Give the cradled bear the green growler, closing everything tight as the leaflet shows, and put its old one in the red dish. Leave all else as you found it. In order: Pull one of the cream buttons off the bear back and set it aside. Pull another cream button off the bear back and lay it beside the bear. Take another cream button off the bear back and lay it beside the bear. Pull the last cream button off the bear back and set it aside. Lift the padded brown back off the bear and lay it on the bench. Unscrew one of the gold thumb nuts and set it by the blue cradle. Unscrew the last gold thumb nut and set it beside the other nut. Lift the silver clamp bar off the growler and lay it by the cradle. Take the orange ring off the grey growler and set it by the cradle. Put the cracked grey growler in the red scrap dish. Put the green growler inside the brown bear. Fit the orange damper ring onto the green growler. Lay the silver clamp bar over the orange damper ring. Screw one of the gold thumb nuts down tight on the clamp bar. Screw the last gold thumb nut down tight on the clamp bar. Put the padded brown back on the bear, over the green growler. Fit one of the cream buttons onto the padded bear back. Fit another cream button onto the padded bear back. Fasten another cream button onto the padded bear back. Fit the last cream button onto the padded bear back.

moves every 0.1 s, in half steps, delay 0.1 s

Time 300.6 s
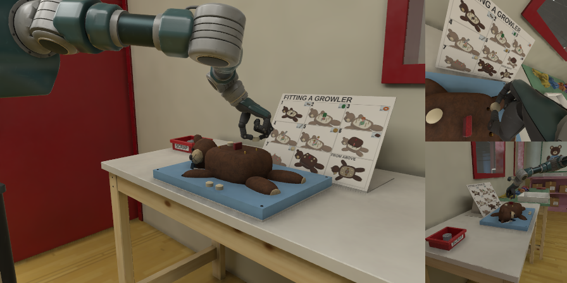C512 R532550494500600500599500514008t518531606i518562608m507545563r490542556l478542551e500483408

R502524500i503484491
R500526500499500504500t500513493
R496524499t502514492i492489493m500500499
R496518499t504512493i492491494
R498514498t503506498i497496500r500501499l500500499
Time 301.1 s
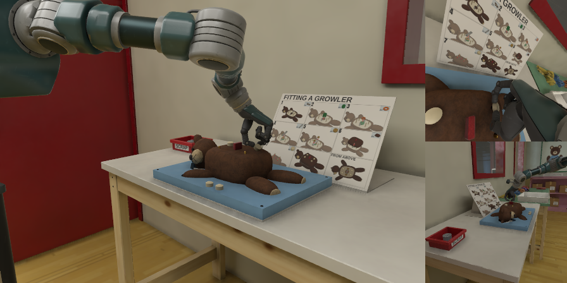C512 R532556494494600499599506515000t516538603i523552603m507545563r490543556l478542551e501484410

R498508500t503506499i500494499
R498508498t503509497i501492497
Rt503511495i502490495
hold
R498500500t501501503i500500503m500499512r500497511l501497509
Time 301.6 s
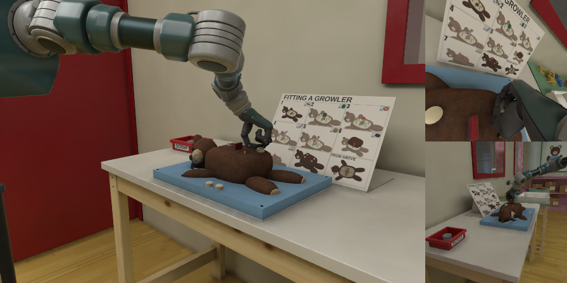C512 R532558494494600499599506515000t517540603i520551605m507545563r490544555l478542550e501485410

Rt501502503
hold
Rt501503501
Rt501501500i500498500
R498504498t502504498i501495498m500500499r500500499l500501499
R498494498501500496500t502500499i500500499
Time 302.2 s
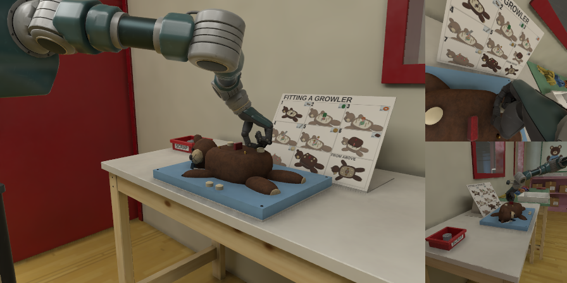C512 R532557494494600499599506515000t516540606i520551607m507544574r490541566l479539559e501485410

R495484497503500491500t501491501i499511501l501500500
R499476494503500491500t499484501i497519501m500500501r500500501
R502474489501500494500t499484502i497518501l500500501
R507478484
R509480480t500496500
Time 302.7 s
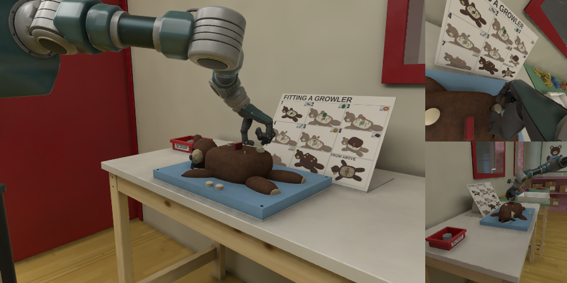C512 R533553493499600500599501515015t517526607i518567608m507544574r490541566l479539559e500484408

R505486485t500499499
R501494494
hold
hold
hold
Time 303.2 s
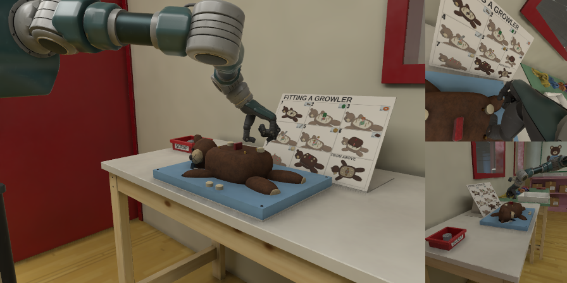C512 R535551491500600500599500515020t517522606i517571608m507544575r490541566l478539560e500482405

hold
R496516501
R498532500
R498536500500498500500
R498526498
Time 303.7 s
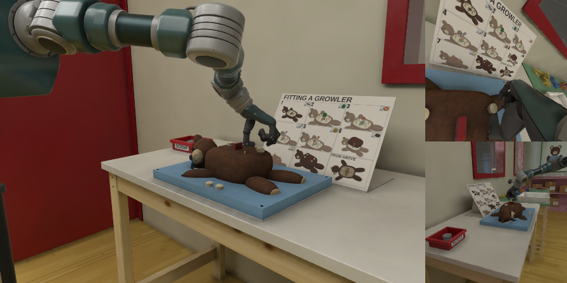C512 R535555491500600500599500515020t517522606i517571608m507544575r490541566l478539560e500483406

R496514501
hold
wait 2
Rt501505500i501495500
hold
Ri500495500
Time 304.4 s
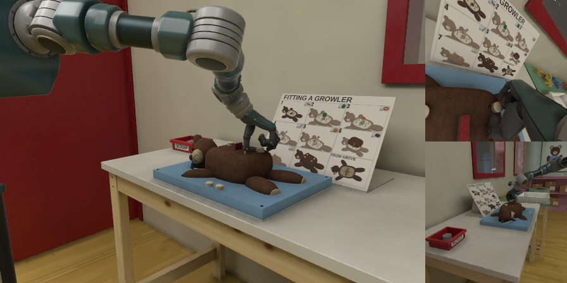C512 R535558491500600500599500515019t517523606i517570608m507544575r490541566l478539560e500484407

Rt500502500i500495500
Ri500495500
Rt500502500i501495500
Rt500503500i501494500
Rt500501499i500498499r500500499
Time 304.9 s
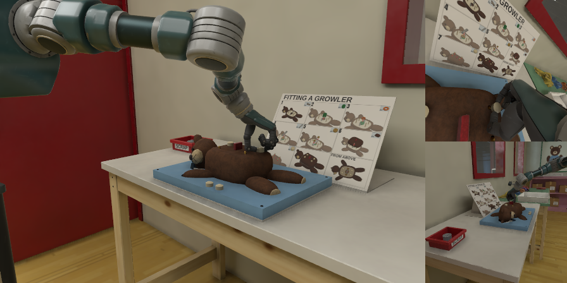C512 R535558491500600500599500515010t517528607i518562608m507544575r490541566l478539560e500484407

Rt500503498i500497497m500500498r500500498l501500498
Rt501506497i501495496m500500497r500500497
R498490498m500500497r500500497l501500497
R498472498t500505498i501493498m500500497r500500497
R496460501t500505498m500500497r500500497l501500498
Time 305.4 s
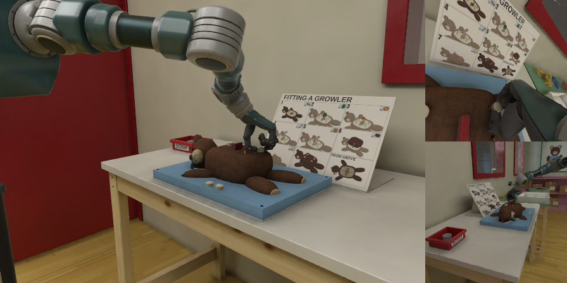C512 R535558491500600500599500515008t518530606i518562607m507544572r490541564l479539557e500484407

R493460505m500500497r500500497l500500498
R490470510m500500497r500500497l500500498
R483484517
R481496518m500500497r500501497l500501498
hold
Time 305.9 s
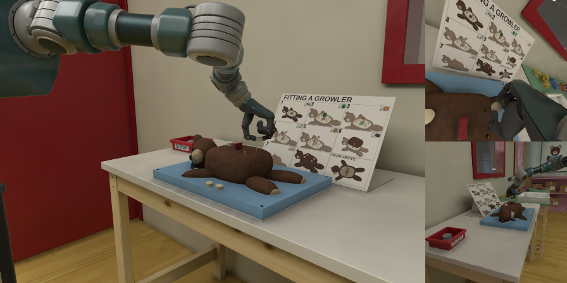C512 R533550493500600500599500515008t518530607i518562608m507544567r490540560l479539554e500483407

R496498501m500500497r500501498l500501498
hold
Ri501492496m500501498r500501499l500501499
hold
R498502500
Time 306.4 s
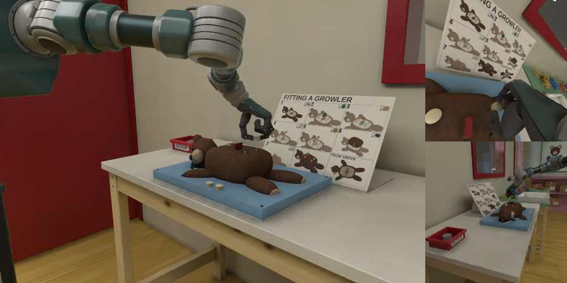C512 R532550494500600500599500515008t518530607i518562608m507544564r490542557l478541552e500483408

R498516502496500499500r499501499
R498532502491500497500
R496536501
R496526501
R498512498
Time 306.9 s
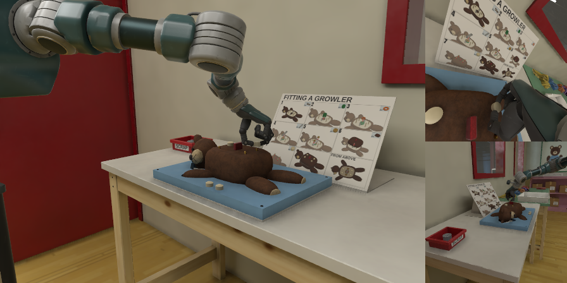C512 R532556495500600496599500515008t518530607i518562608m507545563r490543556l478541551e501486411

hold
hold
hold
R496500501t500506497i502491496
R496502501t501511494i503487493m500500501
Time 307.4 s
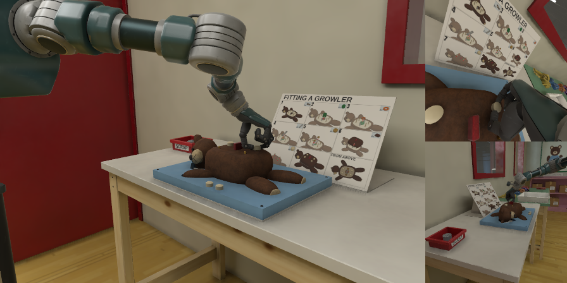C512 R533557494501600496599500515008t518530607i518562608m507545563r490543556l478541551e500486411

R496504501t501514493i503484491
R498506500t502515492i503483490m499500500
R498506500i500483491m500500499
R498508500
hold
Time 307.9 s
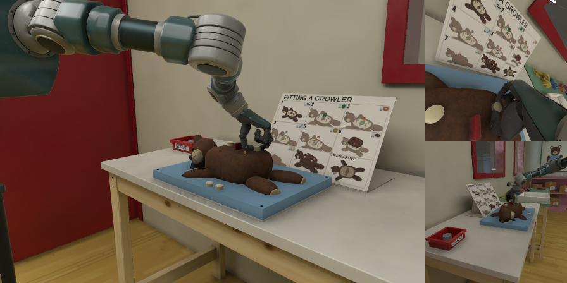C512 R532558494501600496599500515008t516531606i520561608m506545563r490543556l478541551e501487411

R498506500
R498500500
R498496500
R496492501
R496490503
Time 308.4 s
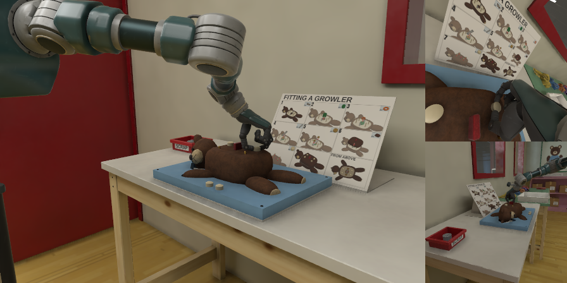C512 R532558494501600496599500515007t517531607i521561609m507545563r490543556l478541551e500487411

R496490503t504515492i500483489
hold
hold
hold
R498490500t503512494i502487493
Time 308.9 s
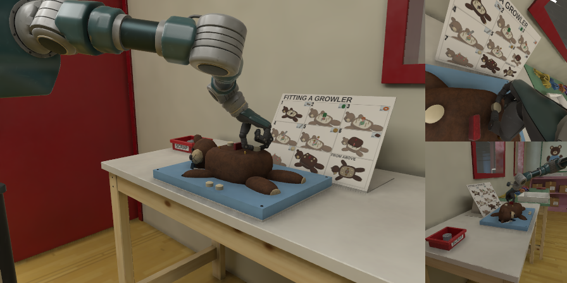C512 R532558494501600496599500516007t517531607i518561609m507545563r490543556l478541551e500487411

Rt501504498i501495498
R498490500t499500500i500501500
Rt499499500
R498492498t499498499i500502499
R497496496t500497500i500503500
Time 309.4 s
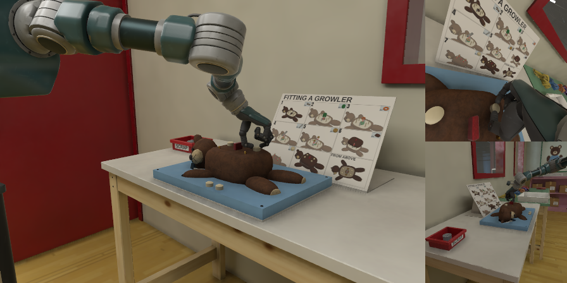C512 R532556495501600497599500515009t517530608i518562609m507545563r490543556l478541551e501486411

R498484498t499495499i499507499m500499502r500499502l500500501
R493472497t500493501i499508499m500499506
R482466491t500496499i499506499r500498506l501498505
R468468479502500500500m500500506r500499504l500499503
R445478465m500500506
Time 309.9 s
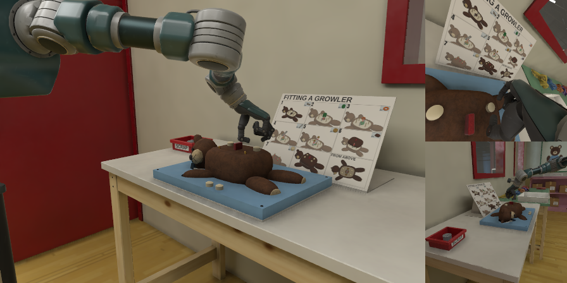C512 R531551493501600497599500515020t516522607i517571608m507544568r490541560l478540555e500485409

R424488453502500502500r500500502l501498503
R409494445l501498503
R405500444r500500502l501499503
R414508448502500502500r500500502
R425518456r500500502
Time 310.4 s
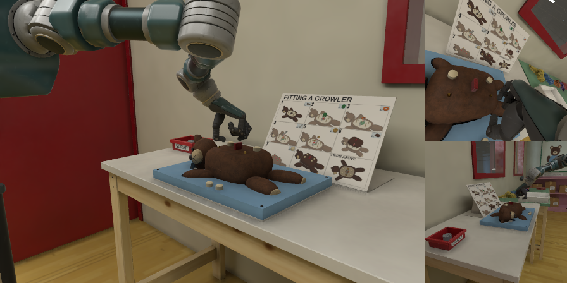C512 R510549481501600499599500515020t517522606i517572608m507544574r490541564l479538558e497479398

R441530464r500500502l500500501
R452542472
R461560476
R468572481502500500500
R480572489
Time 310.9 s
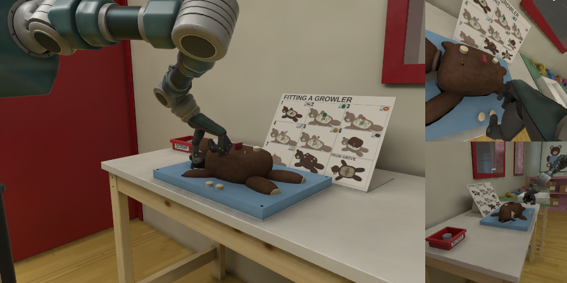C512 R497560473500600499599500516020t517522606i517572608m507544574r490541566l478539560e496479395

R491558495
R496534499e504510509
Re503496506
hold
hold
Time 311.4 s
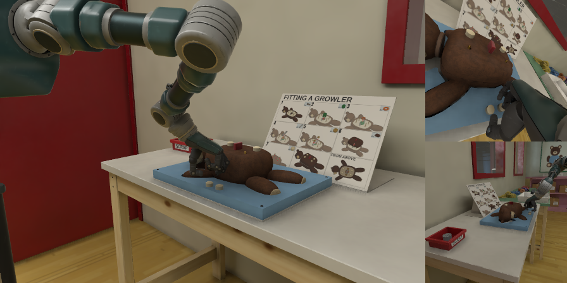C512 R496571472500600500599500515020t517522606i517572608m507544574r490541566l478539560e497484398

R498516498
R500532498
R500536498
R498528498
R498516498
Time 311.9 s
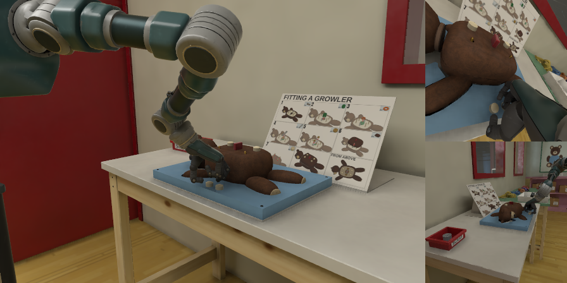C512 R496577471500600500599500515020t517522606i517572608m507544574r490541566l478539560e497486400

hold
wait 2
Rt501505500i500495500
hold
Ri500495500
Ri501495500
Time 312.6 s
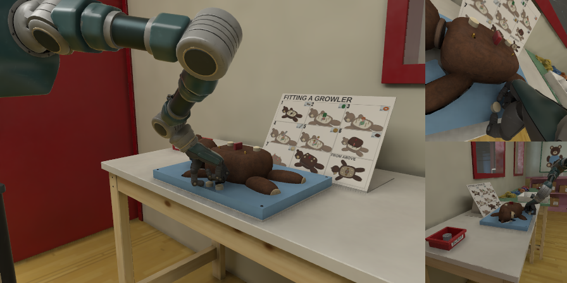C512 R496578471500600500599500515015t517526606i517568608m507544574r490541566l478539560e497487401

Rt500501500i501495500
Rt500502500i501495500
Rt500503500i500495500
Rt500500499i500498499
Rt500502498i500497497m500500499r500500499l501501499
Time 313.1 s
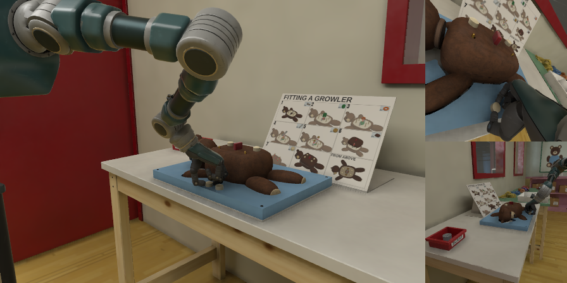C512 R496578471500600500599500515010t517528607i518562609m507544574r490541566l478539560e497487401

Rt500505497i501495496m500500497r500500497l501501497
R496490501
R496474501t500505499i501493498m500500497r500500497l501500497
R498452502m500500497r500500497l501500498
R498430502m500500497l500500498
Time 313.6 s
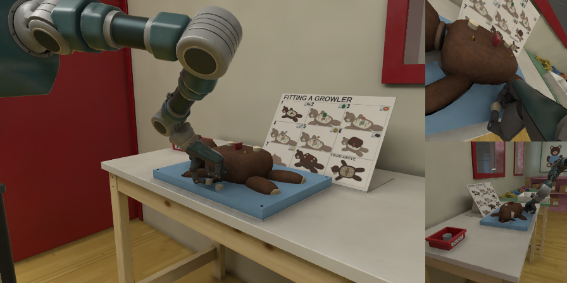C512 R496576472500600500599500515008t518530606i518562608m507544571r490541563l479539557e497486400

R499416508m500500497r500500497l500500498
R502416522
R506426533m500500497r500501497l500501498
R508442543
R510460555m500500497r500501498l500501498
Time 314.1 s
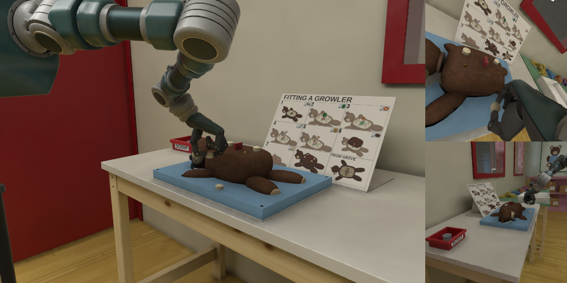C512 R497556476500600500599500515008t518530607i518562608m507544566r490541559l479540553e497480397

R515474571
R519486586
R521494598m500501499r500501499l500501499e518532588
R518500592
R513498575
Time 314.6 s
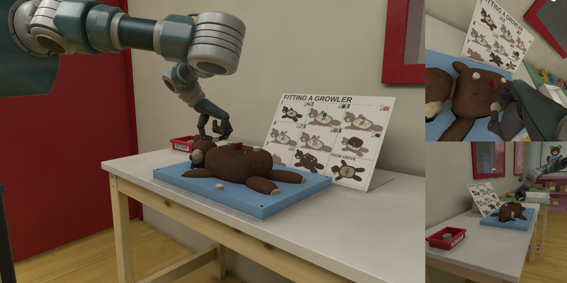C512 R502550495500600500599500515008t518530607i518562608m507544563r490542557l478541551e501487412

R508500545
R501498518
R498498502
hold
hold
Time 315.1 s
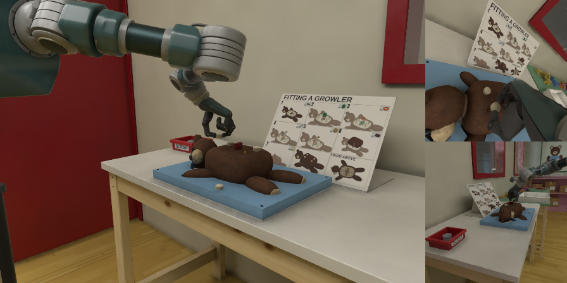C512 R504550506500600500599500515008t518530607i518562608m507545563r490542556l478542551e502490422

R498520498499502496500
R496536499499500494500
R496538499
R498526498502500498500
R498514498
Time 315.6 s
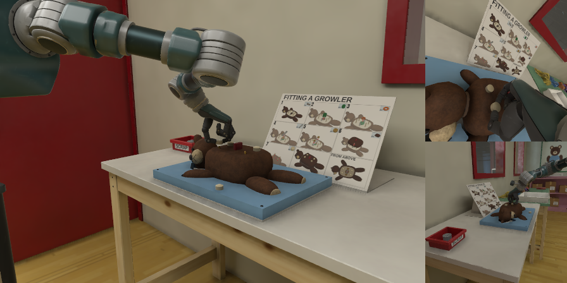C512 R504555506502600499599498515008t518530607i518562608m507545563r490542556l478542551e501492423

hold
hold
Rt500506497i502491495
R498502500t501511494i503487492m500500501l501500501
R498504498t501513493i503484490
